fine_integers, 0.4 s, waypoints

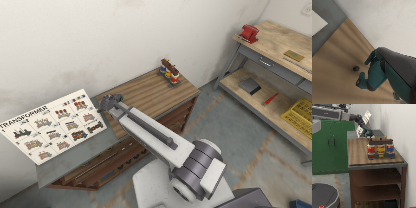R 616 227 44, 0 -30 -95, 100 0 0, 11, tips 17 26 104, 17 69 105, 6 36 87, -9 32 78, -18 32 70. Base. Camera 22 149 837, 54 -18 -82, -32 -95 0
61591,22727,4419,20569,20548,-3114,1099,1738,2650,10390,1746,6875,10523,630,3622,8652,-880,3152,7830,-1806,3198,6996,0,0,0

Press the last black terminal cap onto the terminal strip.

61464,22980,3219,20592,20542,-3099,1012,1733,2644,10389,1826,6929,10532,610,3622,8601,-919,3167,7652,-1765,3213,7038,19,20,2
